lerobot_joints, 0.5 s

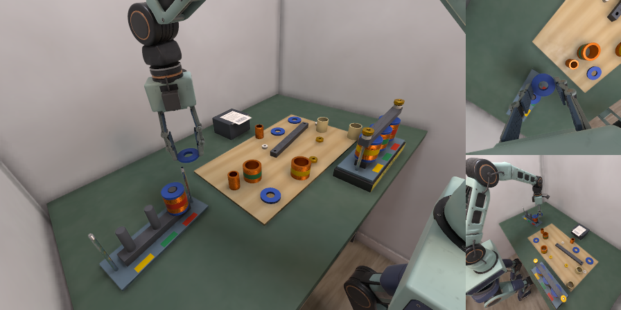R joints -18 37 0 81 0 62 50, 576 169 975, 0 0 -100, -54 -84 0, 53. Torso joints 348. Base. Camera 130 384 1276, 64 -52 -57, -68 -73 -9
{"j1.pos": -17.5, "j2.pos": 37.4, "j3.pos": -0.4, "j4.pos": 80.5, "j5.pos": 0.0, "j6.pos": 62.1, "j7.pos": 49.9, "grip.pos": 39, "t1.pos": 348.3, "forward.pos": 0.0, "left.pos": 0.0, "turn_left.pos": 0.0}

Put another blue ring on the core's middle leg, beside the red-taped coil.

{"j1.pos": -29.2, "j2.pos": 40.9, "j3.pos": -0.8, "j4.pos": 73.6, "j5.pos": 0.7, "j6.pos": 65.5, "j7.pos": 67.5, "grip.pos": 36, "t1.pos": 348.2, "forward.pos": -0.1, "left.pos": -0.1, "turn_left.pos": 0.0}
